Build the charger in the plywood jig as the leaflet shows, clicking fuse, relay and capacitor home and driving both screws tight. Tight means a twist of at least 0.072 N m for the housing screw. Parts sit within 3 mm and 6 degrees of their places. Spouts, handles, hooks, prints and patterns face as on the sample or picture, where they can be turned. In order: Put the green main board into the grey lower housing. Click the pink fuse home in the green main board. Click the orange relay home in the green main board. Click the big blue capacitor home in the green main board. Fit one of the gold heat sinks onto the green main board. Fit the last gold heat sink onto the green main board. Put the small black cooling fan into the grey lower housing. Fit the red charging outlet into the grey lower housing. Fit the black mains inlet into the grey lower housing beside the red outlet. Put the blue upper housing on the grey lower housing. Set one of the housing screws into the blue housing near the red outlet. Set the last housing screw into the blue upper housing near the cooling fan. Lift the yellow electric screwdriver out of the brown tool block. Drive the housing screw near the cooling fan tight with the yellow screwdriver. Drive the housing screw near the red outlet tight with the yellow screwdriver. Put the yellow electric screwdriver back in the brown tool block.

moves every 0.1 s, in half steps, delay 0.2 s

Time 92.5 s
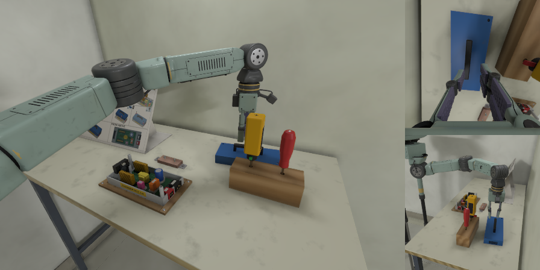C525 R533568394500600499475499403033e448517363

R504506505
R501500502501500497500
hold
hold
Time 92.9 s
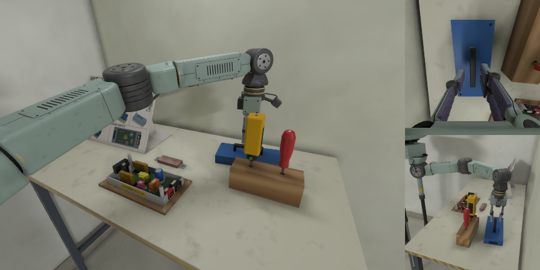C525 R536571396500600500468500405033e454520361

hold
R500512500501500502500
R499524498
R501532497
R500534500
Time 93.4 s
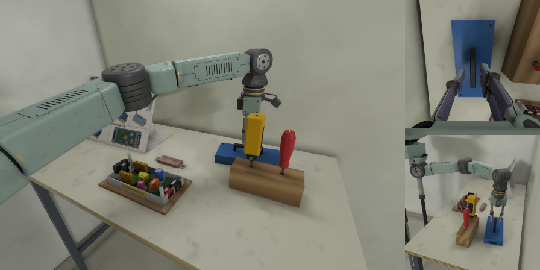C525 R536572396500600500468500405033e453520361

R500532500
R500526500500500500467
R500518500
hold
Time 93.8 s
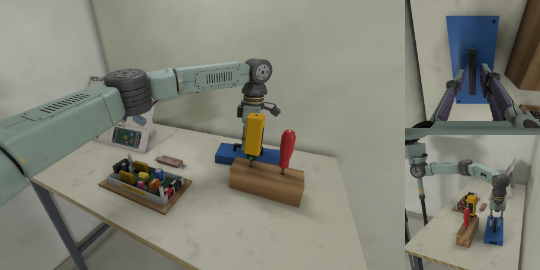C525 R536579395500600500468500405033e453523362

hold
hold
hold
hold
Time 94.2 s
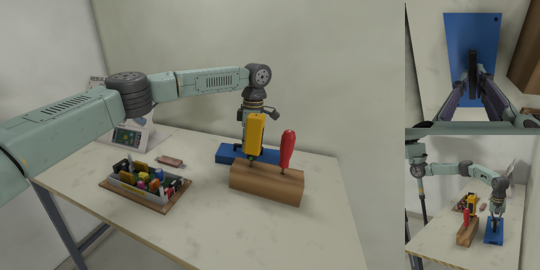C525 R536581395500600500468500405014e453525362

hold
hold
hold
R500482500
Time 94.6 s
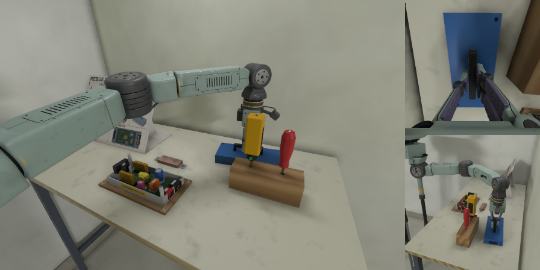C525 R536581395500600500468500405014e453525362

R495464498500498500500
R470452497500488500500
R440452495500476500500
R413458494500466500500
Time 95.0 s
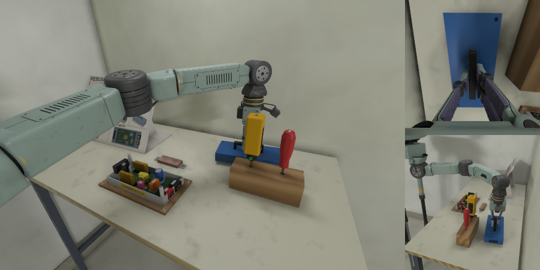C525 R536578395500600500468500405013e452523362

R396466489498460501500
R386474487498458501500
R385478485498460501500
R389480484498470501500
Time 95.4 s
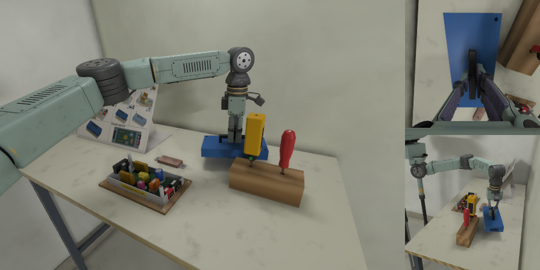C525 R520569394500600501490501400013e434516366

R390480477498482501500e388490493
R392480467498504501500
R398480457498528501500
R400480447498544501500
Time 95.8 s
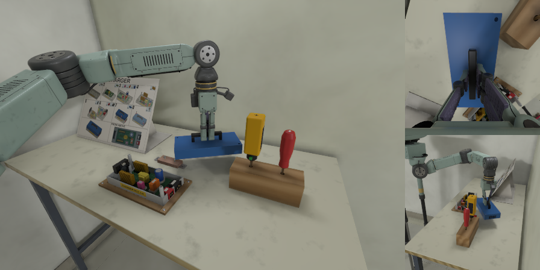C525 R496565390500600501512501401013e409513366

R401482440498552501500
R402488442498546501500
R403492444498540501500
R406498445498534501500
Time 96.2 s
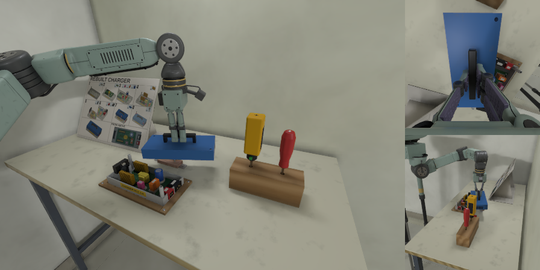C525 R475561379501600501485501401013e387512361

R415502449498530501500
R438512463498520501500e442506461
R460518477498512501500e462488467
R482514491499506503500e483482482
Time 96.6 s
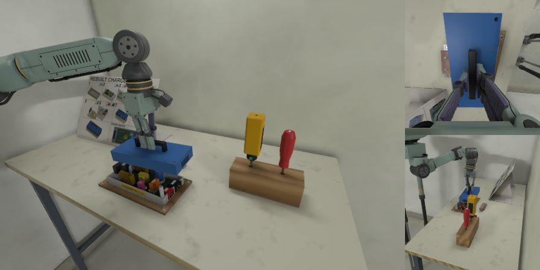C525 R454561367501600501459501409013e364516350

Re495490494
hold
hold
hold
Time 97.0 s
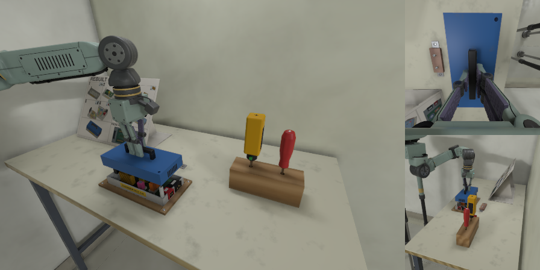C525 R450563365500600500455500410013e362514347

R497506499
R497512499498502501500
R499520498
R500524500
R500528500
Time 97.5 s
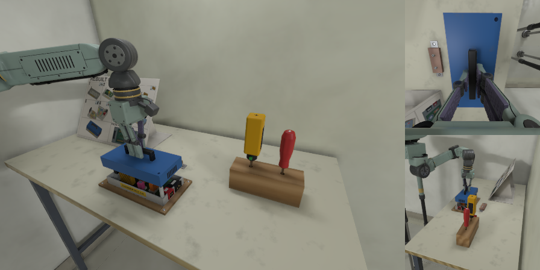C525 R450564365500600500455500411013e362514347

R500528500
R500526500
R500524500
hold
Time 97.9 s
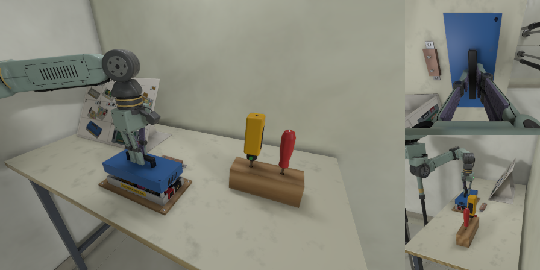C525 R450570365500600499455499411013e362517348

R500504500
hold
hold
hold
R500500500500500500510
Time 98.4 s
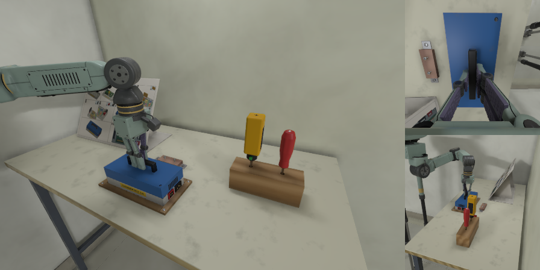C525 R450574365500600500455500411013e362519348

R500500500500500500509
hold
hold
hold
hold
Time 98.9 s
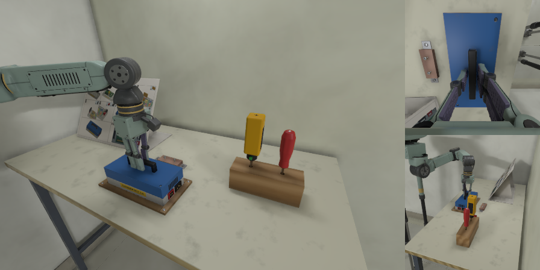C525 R450574365500600500455500411023e362519348

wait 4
R500486500
R500470500
R499454503
R503446507
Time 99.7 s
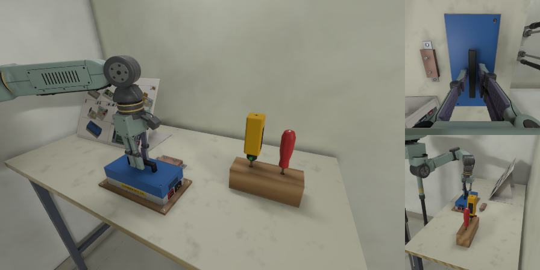C525 R450572365500600500455500411023e362518348

R513458523
R525480539
R536508558500502500500
R544528570500504500500
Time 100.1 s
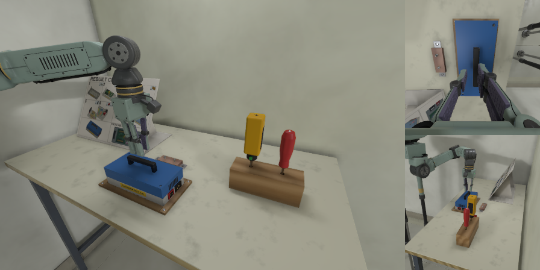C525 R453562369500600499455499411023e365513350

R547546573502506499500
R548554570502508499500
R545558563502506499500
R538556553502504499500
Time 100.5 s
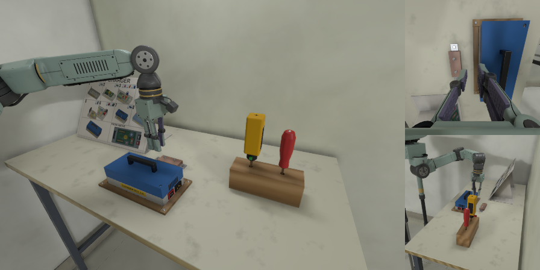C525 R461569382500600499452499412023e373516356

R525548535
R513536518
R504520505
hold
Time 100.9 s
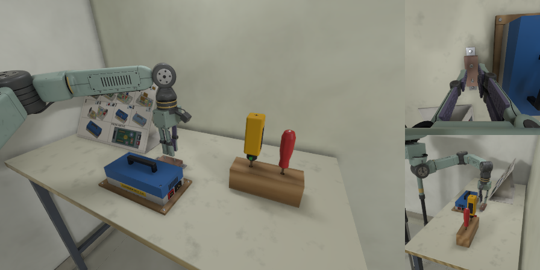C525 R468580392500600499450499414023e383522362

hold
hold
hold
R498506501
R498512501
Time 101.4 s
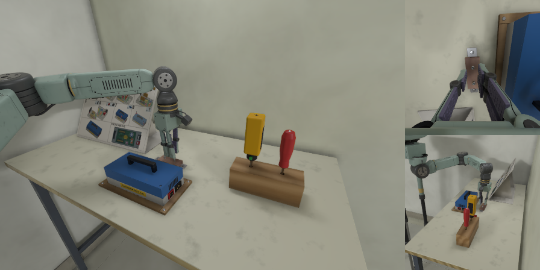C525 R468581392500600500450500414023e383523362

R498514501502502499500
R499514498
R499514498500500500500
R500514500
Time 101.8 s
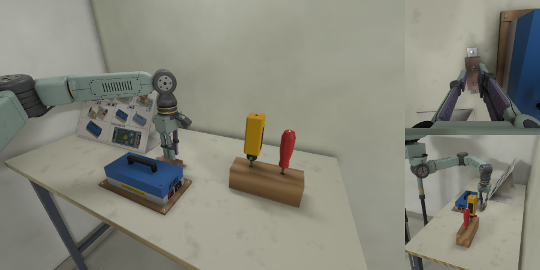C525 R468584392500600501449501414023e383524362

R500514500
R500512500500500500478
R500508500
hold
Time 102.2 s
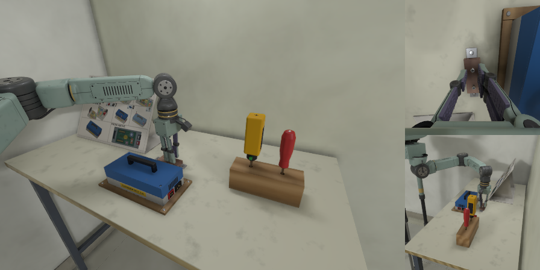C525 R468587392500600500449500414022e382526362

hold
hold
R500484500
R499466498
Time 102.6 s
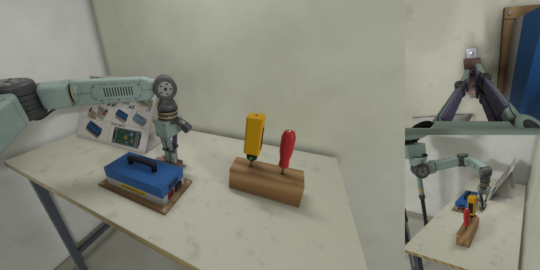C525 R468587392500600500449500414009e382526362

R499446487500498500500
R499434470500496500500
R500434443500494500500
R499442419498492501500
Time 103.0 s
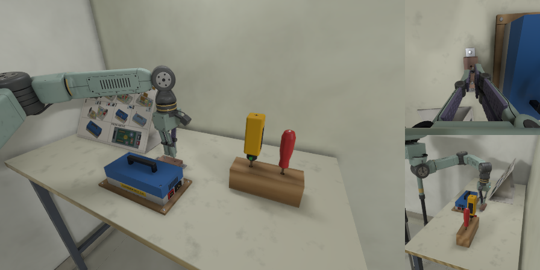C525 R468579390500600501450501413008e382523362

R500448405
R501454402498496501500
R500464396
R497478395
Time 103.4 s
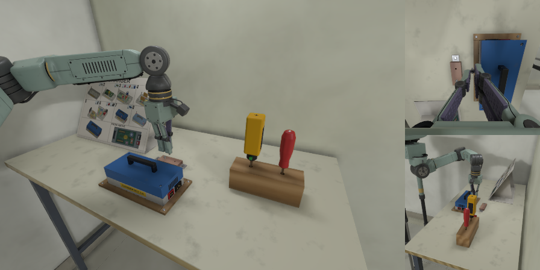C525 R468567373500600501454501411008e379515358

R495500401
R495520410497498499500
R497530437
R498528468
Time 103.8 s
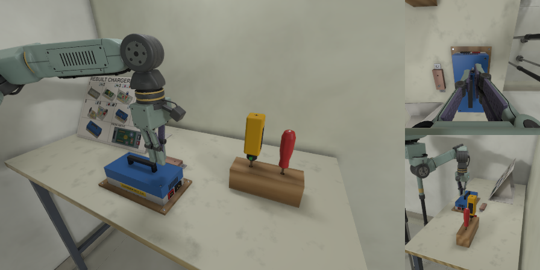C525 R467564352500600501455501411008e377510356

R500520487
hold
hold
hold
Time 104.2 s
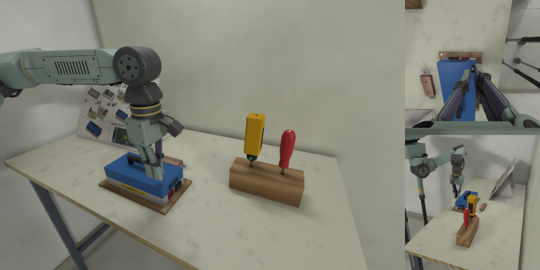C525 R467569345500600500455500411008e377511356

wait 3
R497510499502500499500
R497518499
R497520499503500501500
R500518500
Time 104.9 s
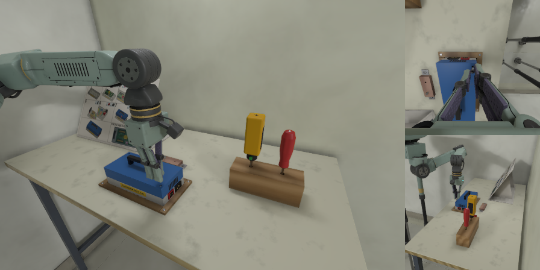C525 R466570345501600501455501411008e376511356

R500516500
R500514500
hold
hold
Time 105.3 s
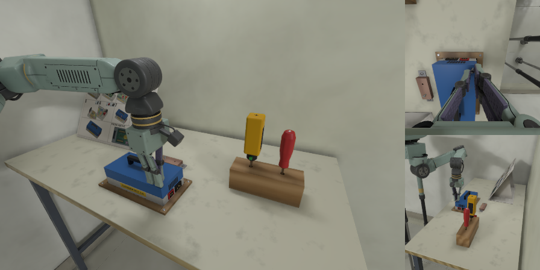C525 R466574345500600502455502411008e377512356

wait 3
R500504500
R500508500500500500513
hold
hold
